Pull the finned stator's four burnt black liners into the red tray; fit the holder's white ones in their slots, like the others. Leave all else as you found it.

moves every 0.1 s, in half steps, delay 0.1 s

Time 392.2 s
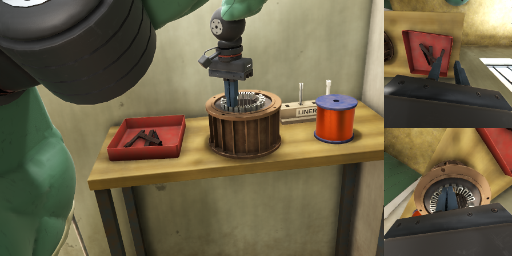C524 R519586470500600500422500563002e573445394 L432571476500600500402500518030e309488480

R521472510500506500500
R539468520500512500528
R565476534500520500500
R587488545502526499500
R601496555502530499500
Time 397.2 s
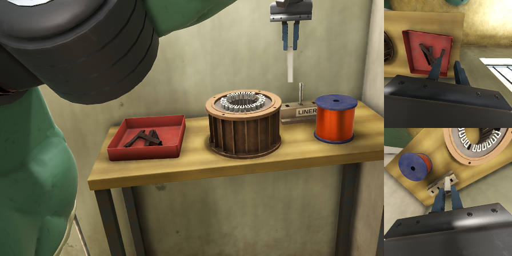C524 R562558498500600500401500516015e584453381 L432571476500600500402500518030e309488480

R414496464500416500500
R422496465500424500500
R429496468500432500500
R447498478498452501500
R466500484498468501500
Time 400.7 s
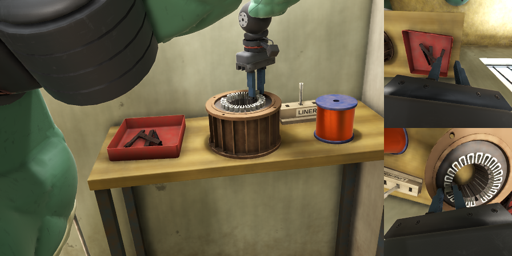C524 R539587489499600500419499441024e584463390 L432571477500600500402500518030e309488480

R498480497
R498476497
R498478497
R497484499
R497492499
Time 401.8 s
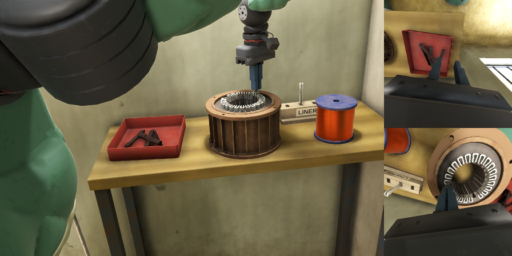C524 R539582489499600500419499441003e584462388 L432571476500600500402500518030e309488480

R497502499
R497508499
R498514497
R498518497
R498520497
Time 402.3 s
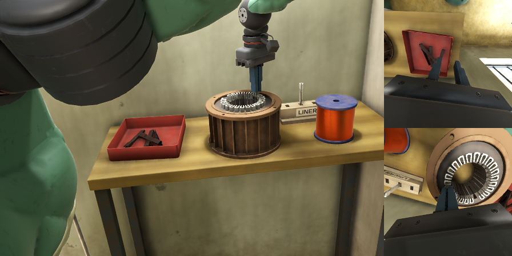C524 R539584489499600500419499441003e584462389 L432571477500600500402500518030e309488480

R498518497
R498510497
hold
hold
R501498497
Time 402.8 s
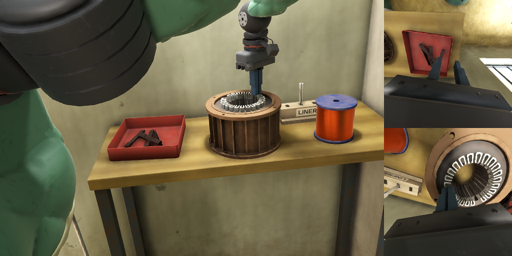C524 R539586489500600500419500441003e584463391 L432571476500600500402500518030e309488480

R506486501500504500500
R519474511500514500500
R538468521500524500527
R563474537502538499500
R585488552502552499500
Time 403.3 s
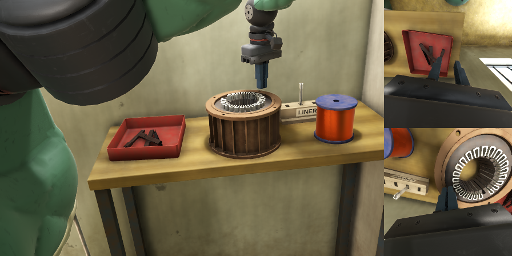C524 R547582494499600500410499456003e584462389 L432571476500600500402500518030e309488480

R597496560499560498500
R601498563499560498500
R598496562500558500500
R587498555502552499500
R564504539502540499500
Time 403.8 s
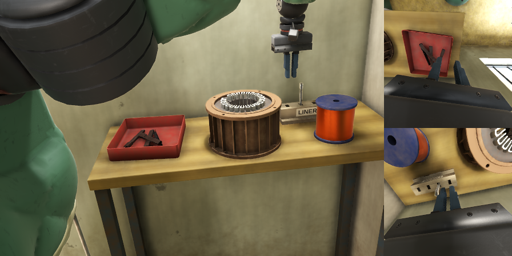C524 R573582511499600499400499507030e581466397 L432571477500600500402500518030e309488480

R539514522502526499500
R517516508502512499500
R504514502501504497500
R500508500
R499504498
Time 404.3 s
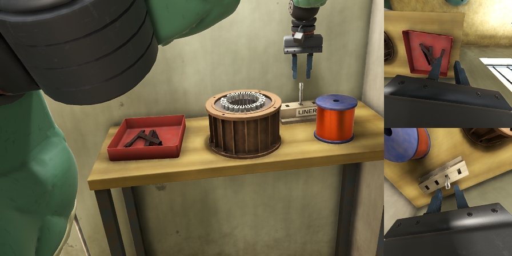C524 R579586514500600500402500520030e580469401 L432571476500600500402500518030e309487480

R498500497500500500500
hold
hold
hold
R496502498500502500500
R498512497500504500500
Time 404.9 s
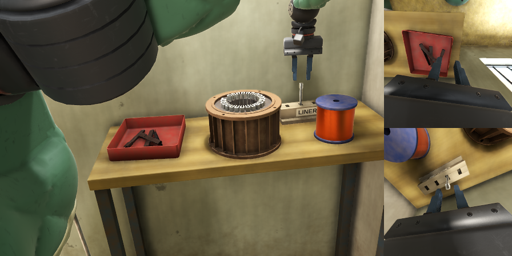C524 R579587514500600500402500520030e580470401 L432571476500600500402500518030e309488480

R498518497
R498518497502502499500
R496514498
R498506497500500500479
hold
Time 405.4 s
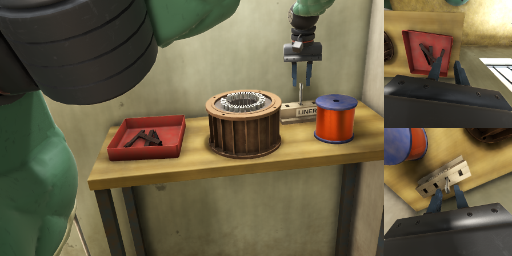C524 R579592514500600500402500522030e580472402 L432571477500600500402500518030e309488480

hold
hold
R496494498
R496486498500500500497
R498474497
R498444497
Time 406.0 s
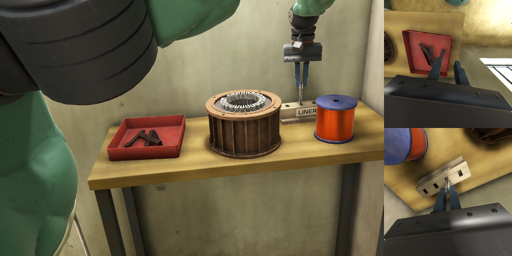C524 R579592514499600500402499522010e580472402 L432571476500600500402500518030e309488480

R496412498
R492388496502498499500
R485384491499494498500
R463394484499484498500
R440418478500470500500
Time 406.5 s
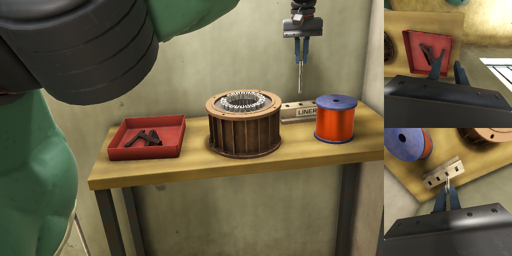C524 R578570513500600500402500520010e581462396 L432571476500600500402500518030e308488480

R413448466500456500500
R393476458498448501500
R384492454498442501500
R379496451500440500500
R379496451500440500500
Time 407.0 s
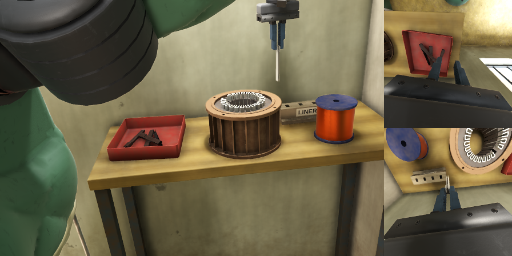C524 R555559505500600500402500480010e581455389 L432571476500600500402500518030e309488480

R377496452500440500500
R383498453498442501500
R389498456498446501500
R415498465500458500500
R437502474500468500500
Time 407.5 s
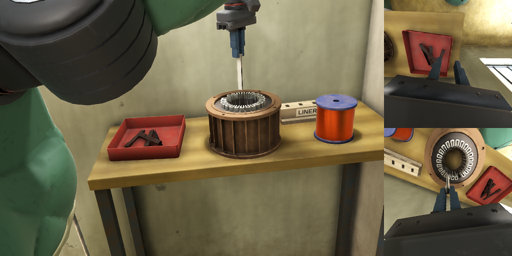C524 R525558493500600500426500433010e579451390 L432571476500600500402500518030e309488480

R464506485500482500500
R483512492
R495508496499498503500
hold
R496496498500500500500
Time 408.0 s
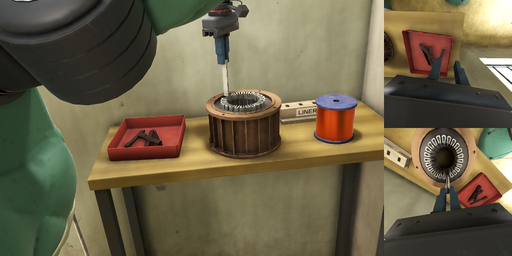C524 R516561490499600500437500422010e578451392 L432571477500600500402500518030e309488480

R496496498
hold
R496500498
R497506499
R497514499
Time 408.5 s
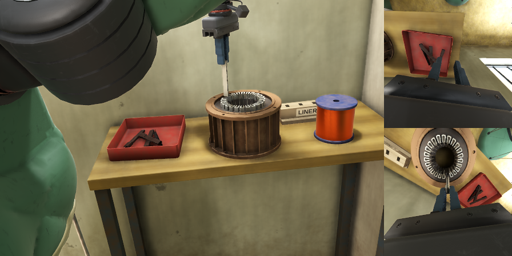C524 R516561490500600500437500422010e578451392 L432571476500600500402500518030e309488480

R497520499
R498522497
R498520497
R498510497
R496502498
